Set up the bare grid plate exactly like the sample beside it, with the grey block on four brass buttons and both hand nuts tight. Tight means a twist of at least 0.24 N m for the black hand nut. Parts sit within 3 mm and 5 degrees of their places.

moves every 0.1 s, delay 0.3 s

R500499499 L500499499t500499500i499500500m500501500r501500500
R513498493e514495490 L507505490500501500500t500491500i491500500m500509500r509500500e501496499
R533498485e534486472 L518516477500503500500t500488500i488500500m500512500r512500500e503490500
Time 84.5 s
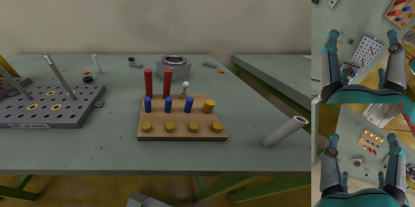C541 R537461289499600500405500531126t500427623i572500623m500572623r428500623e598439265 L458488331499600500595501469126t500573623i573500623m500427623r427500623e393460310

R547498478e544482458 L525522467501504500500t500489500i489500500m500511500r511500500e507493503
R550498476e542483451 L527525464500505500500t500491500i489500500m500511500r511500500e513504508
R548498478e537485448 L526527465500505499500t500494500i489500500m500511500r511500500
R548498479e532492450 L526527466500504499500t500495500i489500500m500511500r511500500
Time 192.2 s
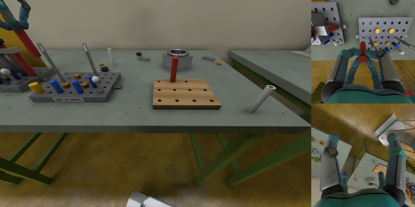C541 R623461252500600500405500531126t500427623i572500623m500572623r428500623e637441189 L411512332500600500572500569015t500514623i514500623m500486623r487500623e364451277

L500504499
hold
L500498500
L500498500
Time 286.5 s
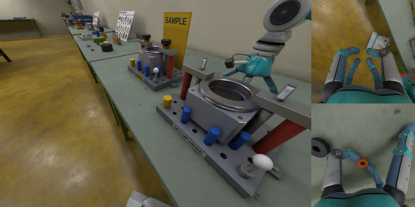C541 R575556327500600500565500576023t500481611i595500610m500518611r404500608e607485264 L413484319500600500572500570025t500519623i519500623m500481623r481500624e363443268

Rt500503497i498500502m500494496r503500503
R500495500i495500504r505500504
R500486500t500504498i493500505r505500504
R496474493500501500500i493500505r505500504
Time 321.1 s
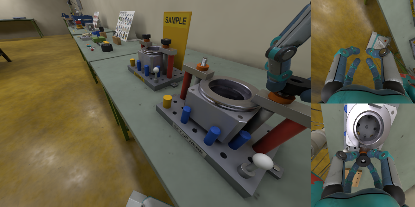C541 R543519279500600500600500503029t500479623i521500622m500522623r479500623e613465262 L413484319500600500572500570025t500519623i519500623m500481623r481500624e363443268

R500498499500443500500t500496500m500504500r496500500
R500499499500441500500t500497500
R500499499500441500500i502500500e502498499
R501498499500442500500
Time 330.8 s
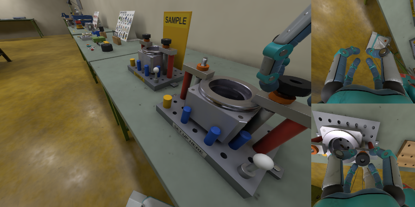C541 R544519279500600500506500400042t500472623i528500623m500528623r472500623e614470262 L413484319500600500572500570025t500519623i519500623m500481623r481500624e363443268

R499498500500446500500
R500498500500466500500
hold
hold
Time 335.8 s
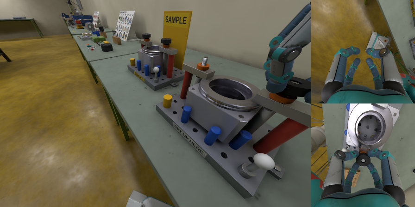C541 R544519279500600500599500514033t500477623i524500623m500523623r477500623e614466261 L413484319500600500572500570025t500519623i519500623m500481623r481500624e363443268

R500498500500442500500
R500498500500441500500
R500499500500441500500r499500500
R499499499500442500500
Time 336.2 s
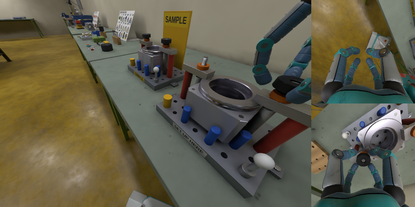C541 R544519279500600500555500584041t500472623i528500623m500527623r473500623e614466261 L413484319500600500572500570025t500519623i519500623m500481623r481500624e363443268

R499498499500442500500
R500498499500441500500m500501500
R500499500500441500500
R500498500500442500500
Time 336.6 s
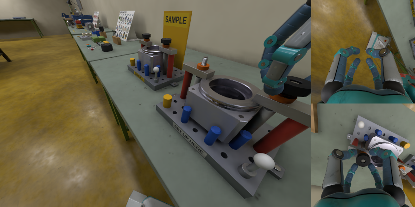C541 R544519279500600500470500595042t500472623i528500623m500528623r472500623e614467261 L413484319500600500572500570025t500519623i519500623m500481623r481500624e363443268

R500498499500442500500
R500498499500441500500e502497499
R500498499501441500500
R499498499501442500500
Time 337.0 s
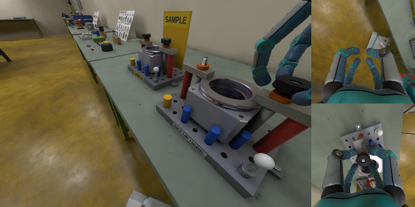C541 R544519279500600500407500536043t500472623i528500623m500528623r472500623e614469261 L413484319500600500572500570025t500519623i519500623m500481623r481500624e363443268

R499499499500442500500
R500499500500441500500
R500499500500441500500
R500498499500442500500
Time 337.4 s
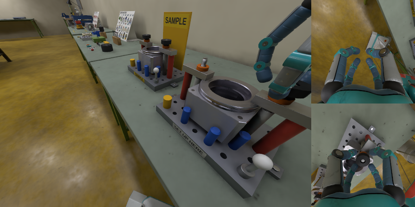C541 R544519279500600500413500450043t500472623i528500623m500528623r472500623e614469261 L413484319500600500572500570025t500519623i519500623m500481623r481500624e363443268

R500498499500442500500
R500498499501441500500
R500498499501441500500
R500498499500442499500
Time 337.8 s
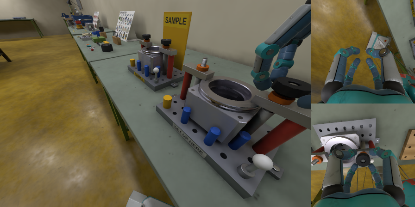C541 R544520279500600500473500404043t500472623i528500623m500528623r472500623e614470261 L413484319500600500572500570025t500519623i519500623m500481623r481500624e363443268

R500498500500442499500
R500498500500445500500
R500499499500466501500
R500499499500488500500
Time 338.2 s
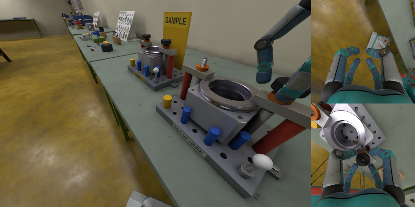C541 R544519279500600500567500425043t500472623i528500623m500528623r472500623e614470261 L413484319500600500572500570025t500519623i519500623m500481623r481500624e363443268

hold
hold
hold
hold
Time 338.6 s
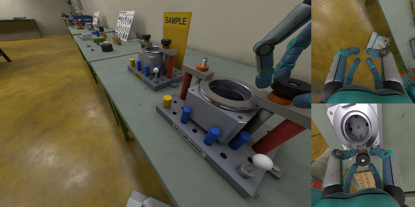C541 R544520279500600500591500459043t500472623i528500623m500528623r472500623e614471261 L413484319500600500572500570025t500519623i519500623m500481623r481500624e363443268

hold
R500499500
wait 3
R499498499500501500500t500504500i495500500m500496500r505500500
R499498499500502500500
R500498499500503500500t500504500i495500500m500496500
R500499499500508500500t500504500i495500500m500496500r505500500
R500499500500527500500t500504500i495500500m500496500r505500500
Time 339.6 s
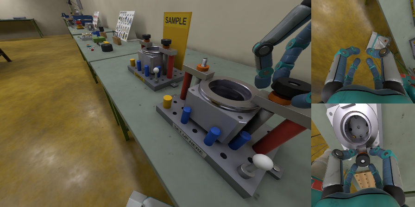C541 R544520279500600500591500458042t500473623i528500623m500528623r472500623e614471261 L413484319500600500572500570025t500519623i519500623m500481623r481500624e363443268

R500498500500547500500t500504500i495500500m500496500
R500498499500556500500t500499500i499500500m500496500r501500500
R500499499500559500500t500504498i492500497m500494498r507500497
R500499499500559500500t500513494i480500490m500483492r519500491
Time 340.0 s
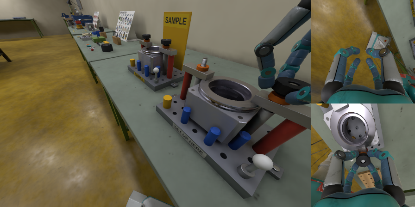C541 R544520279500600500580500441032t500478623i522500624m500523623r478500623e614471262 L413484319500600500572500570025t500519623i519500623m500481623r481500624e363443268

R500498499500559500500t500521489i470500482m500473484r529500483e499496500
R500498499500559500500t500522488i468500480m500471482r531500481
R500498499500558500500i469500480r531500481
R499498499500558500500
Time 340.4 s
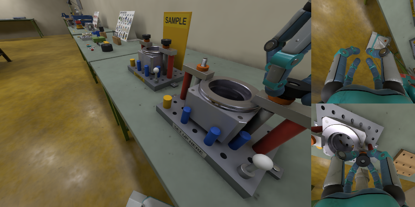C541 R544520279500600500517500402030t500478623i521500624m500522623r478500623e614471261 L413484319500600500572500570025t500519623i519500623m500481623r481500624e363443268

R499498500500559500500
R500498500500559500500r530500481
R500498500500559500500
R499498500500559500500e501495500
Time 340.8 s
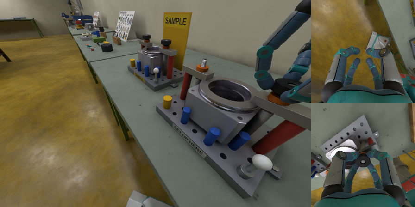C541 R544520279500600500427500432027t500480622i520500623m500520622r480500623e614471261 L413484319500600500572500570025t500519623i519500623m500481623r481500624e363443268

R500498500500559500500
R500498500500558500500
R500498500500558500500
R500498500500559500500
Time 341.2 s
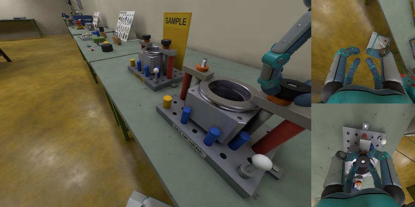C541 R544521279500600500400500504027t500480622i520500623m500520622r480500623e614470261 L413484319500600500572500570025t500519623i519500623m500481623r481500624e363443268

R500498500500559500500
R500498500500559500500
R500498500500559500500
R500498500500559500500e500496500
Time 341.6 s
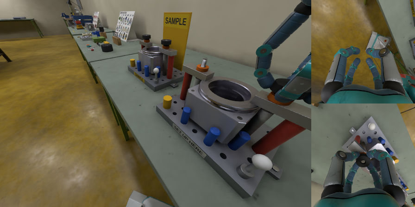C541 R544521279500600500449500586027t500480622i520500623m500520622r480500623e614469261 L413484319500600500572500570025t500519623i519500623m500481623r481500624e363443268

R500498500500559500500
R500498500500559500500
R500498499500558500500
R500498499501558500500
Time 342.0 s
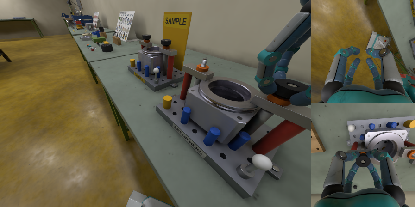C541 R544521279500600500524500597027t500480622i520500623m500520622r480500623e614469262 L413484319500600500572500570025t500519623i519500623m500481623r481500624e363443268

R500498499501555500500
R500498499500534500500
R500498499500512500500
hold
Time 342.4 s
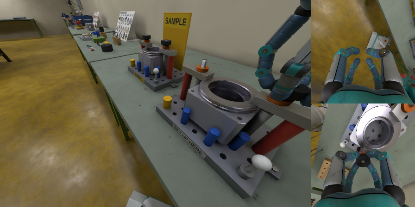C541 R544521279500600500595500532027t500480622i520500623m500520622r480500623e614469261 L413485319500600500572500570025t500519623i519500623m500481623r481500624e363443268

hold
R500498499500499500500t500516492i476499486m500478488r524499487
R500498499500498500500t500505498i491500497m500492497r509500497
R500498499500497500500t500499500i501500500m500501500r499500500
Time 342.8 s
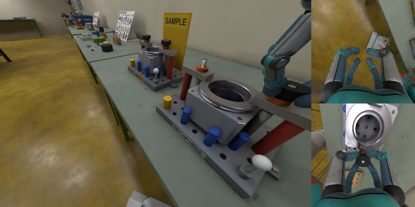C541 R544521279500600500600500502027t500480622i520500623m500520622r480500623e614469261 L413485319500600500572500570025t500519623i519500623m500481623r481500624e363443268

R500498499500492500500t500498500i502500500m500502500r498500500
R500498499500472500500t500497500i503500500m500503500r497500500
R500498500500452500500t500496500i503500500m500504500r496500500
R500498500500444500500t500494500i507500499m500505500r495500500
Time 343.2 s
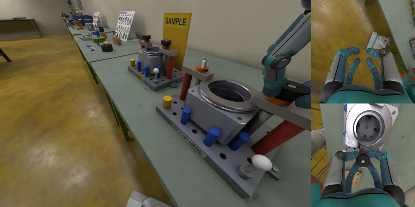C541 R544521279500600500600500505029t500479623i521500624m500521623r479500623e614469261 L413485319500600500572500570025t500519623i519500623m500481623r481500624e363443268

R500498499500442500500t500496500i505500499
R500499499500441500500r497500500
R500499500500441500500i501500500
R499498500500441500500
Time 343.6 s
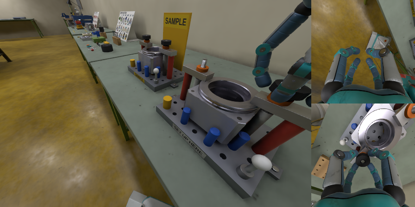C541 R544521279500600500579500561037t500474623i525500623m500525623r475500623e614469261 L413485319500600500572500570025t500519623i519500623m500481623r481500624e363443268

R499498499500442500500
R500498499500442500500
R500498500501441500500
R500499500501441500500
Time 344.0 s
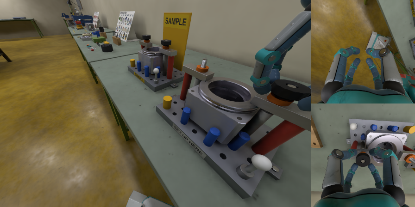C541 R544521279500600500502500600042t500472623i528500623m500528623r472500623e614470261 L413485319500600500572500570025t500519623i519500623m500481623r481500624e363443268

R500499499500442500500
R499498499500442500500
R499498499500441500500
R500498499500441499500
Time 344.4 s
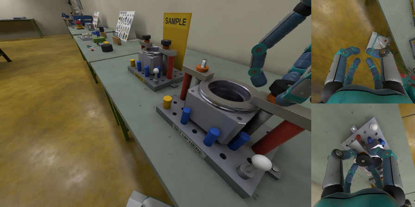C541 R544521279500600500424500565042t500472623i528500623m500528623r472500623e614470261 L413485319500600500572500570025t500519623i519500623m500481623r481500624e363443268

R500498500500442500500
R500498500500442500500
R500498499501442500500
R500498499501441500500
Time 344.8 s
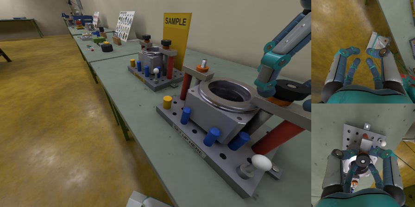C541 R544521279500600500402500481042t500472623i528500623m500528623r472500623e614471261 L413485319500600500572500570025t500519623i519500623m500481623r481500624e363443268

R500499499500441500500
R500499499500441500500
R500498499500441500500
R500498500500441500500
